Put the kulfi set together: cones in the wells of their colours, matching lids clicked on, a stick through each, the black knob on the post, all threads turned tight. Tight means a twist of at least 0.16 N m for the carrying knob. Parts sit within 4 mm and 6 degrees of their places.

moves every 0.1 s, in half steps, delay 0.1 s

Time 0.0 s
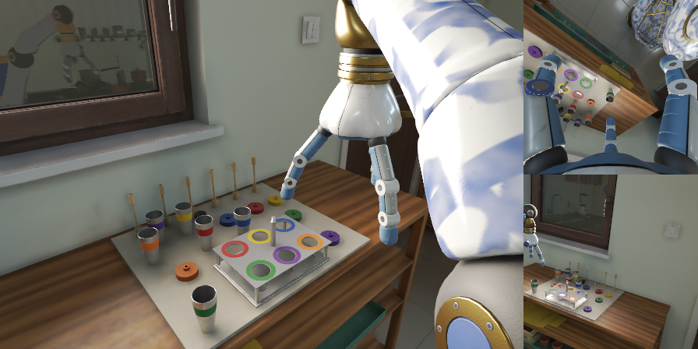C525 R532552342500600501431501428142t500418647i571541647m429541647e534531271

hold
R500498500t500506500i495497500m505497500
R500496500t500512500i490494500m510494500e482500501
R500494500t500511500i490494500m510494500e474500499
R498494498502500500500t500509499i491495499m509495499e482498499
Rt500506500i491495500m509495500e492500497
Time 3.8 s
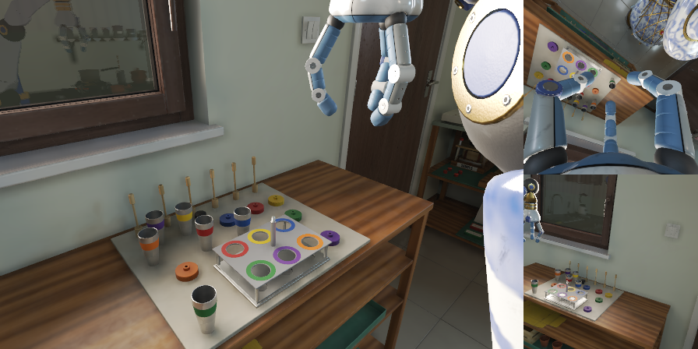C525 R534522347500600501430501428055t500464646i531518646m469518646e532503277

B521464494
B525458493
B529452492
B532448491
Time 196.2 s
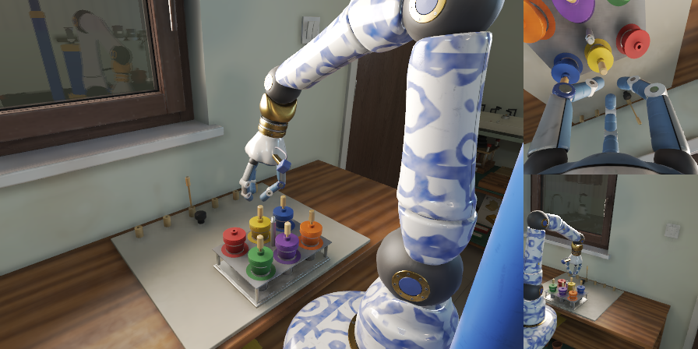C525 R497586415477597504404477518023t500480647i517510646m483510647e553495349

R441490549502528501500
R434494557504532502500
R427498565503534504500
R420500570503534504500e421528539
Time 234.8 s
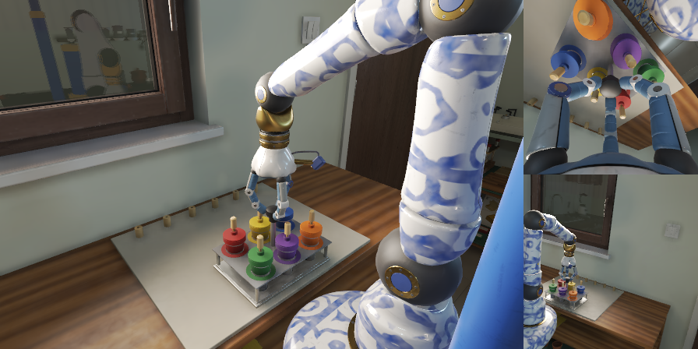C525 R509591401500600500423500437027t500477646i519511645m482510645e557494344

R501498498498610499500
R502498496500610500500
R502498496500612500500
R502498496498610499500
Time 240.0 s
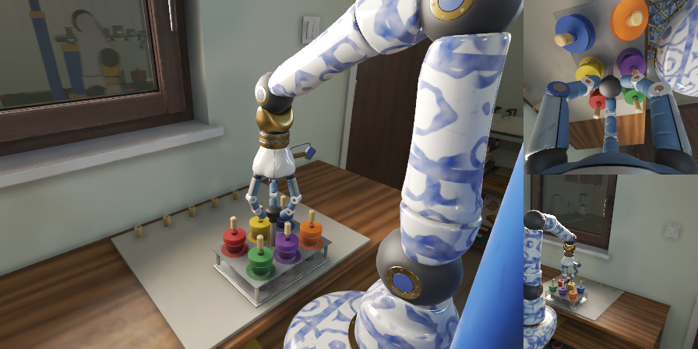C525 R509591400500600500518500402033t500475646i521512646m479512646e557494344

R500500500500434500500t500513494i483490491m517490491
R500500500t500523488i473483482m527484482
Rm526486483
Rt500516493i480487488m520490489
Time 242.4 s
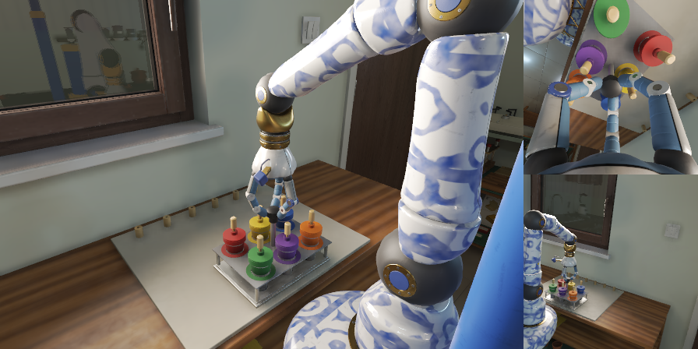C525 R509592401500600500440500580027t500478645i521508645m486514644e557494344

R497498496500526500500i465485477m524477480
R497498496500520500500
R500500500500498500500i465487477m524476480
hold
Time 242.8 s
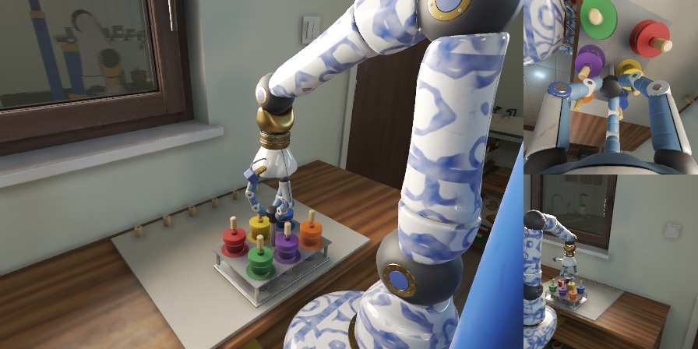C525 R509592401500600500449500586027t500478645i521508645m486514644e557494344

Ri464487476m523476479
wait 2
R499500497500502500500i465487476m524475479
R501500498500504500500
hold
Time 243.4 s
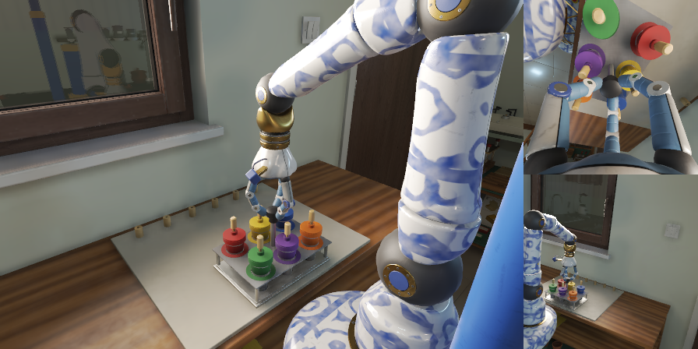C525 R509592401500600500448500585027t500478645i521509645m485513645e557494343

Rt501525486i464488476m523474479
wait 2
Rt500513494i480492490m514487491
Rt500499500i500499500m501500500
Ri501500500m499500500
Rt500499500i501501500m499500500
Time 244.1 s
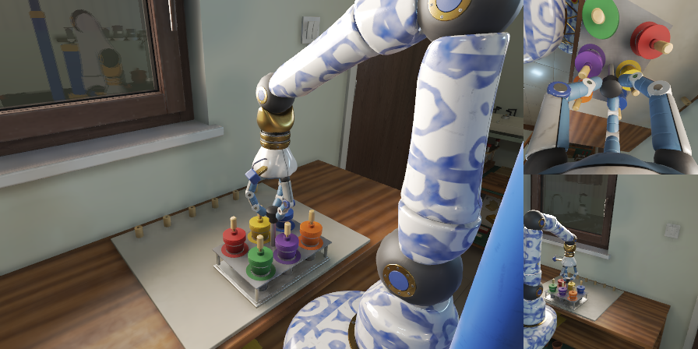C525 R510592401500600500449500586030t500476645i523509646m484515645e557494343

R498500499t500498500m498500500
Rt500498500i501501500m498500500
R500500500t500498500
hold
Rt500501500
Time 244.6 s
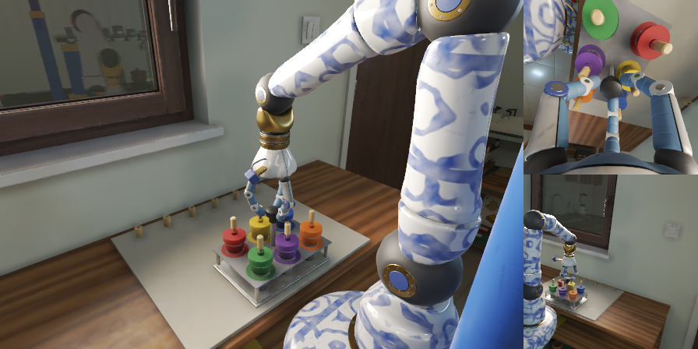C525 R509592401500600500449500586034t500475645i524510646m482515645e557494343

R500498500t500501500
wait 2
R500494500
R500484500
R502466501t500495500i504504500m494502500
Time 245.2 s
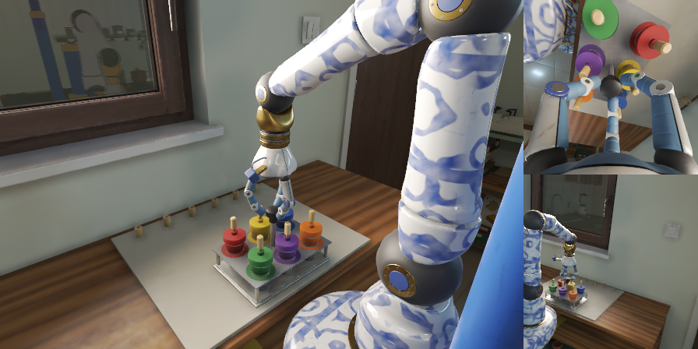C525 R509590401500600500449500586034t500475645i524510646m481515645e557494343

R503442504t500488501i509508501m487505501
R509428516t500484501i512510501m483506501
R523426538
R534440555t500493501
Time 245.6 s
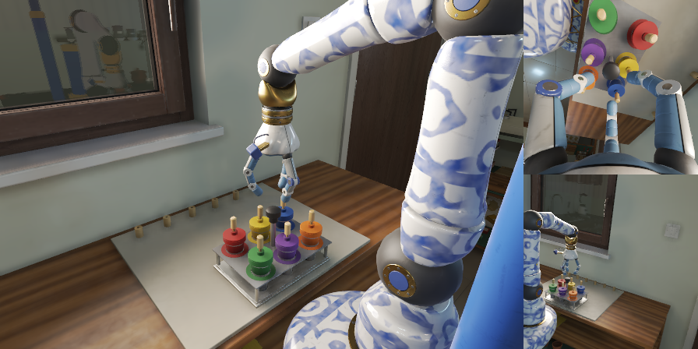C525 R512576405500600500449499586062t500460646i534519647m467520646e559494341

R539462565i503502500
R539480562m498500500
R534486553t500499500i501501500
R524490539
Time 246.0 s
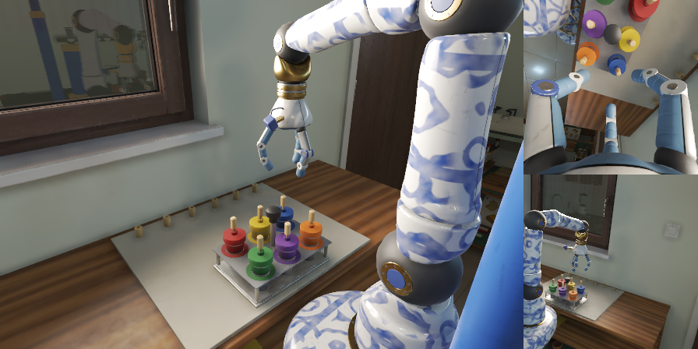C525 R520570417500600500449500586068t500457647i537521647m464521646e557495346

R514494524
R508498514
hold
hold
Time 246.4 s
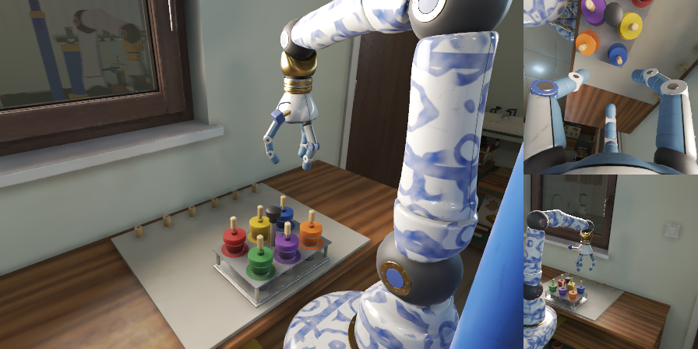C525 R522569421500600500449500586069t500457647i537521647m463521646e556495347

hold
hold
hold
hold
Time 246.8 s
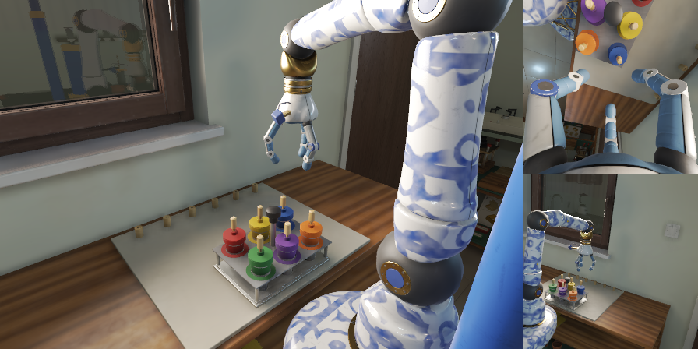C525 R522569421500600500449500586069t500457647i537521647m463521646e556495347

hold
hold
hold
hold
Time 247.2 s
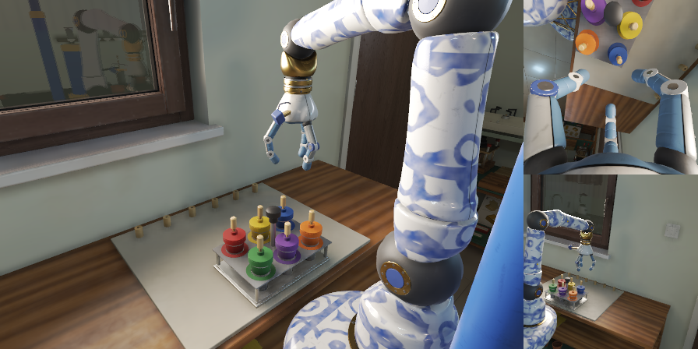C525 R522569421500600500449500586069t500457647i537521647m463521646e556495347

done
